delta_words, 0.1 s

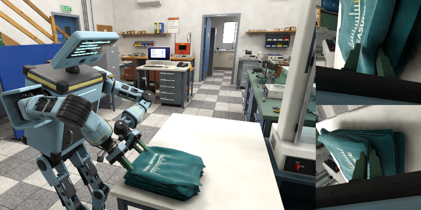R -141 606 824, 66 71 -24, -67 70 24, 6. L -78 607 975, 73 48 -48, -46 87 17, 31. Base. Camera 696, 0 32 95, 100 1 0

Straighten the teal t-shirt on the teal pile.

R right 0 tipaway 0 close 6 L right 0 close 31 B500500500
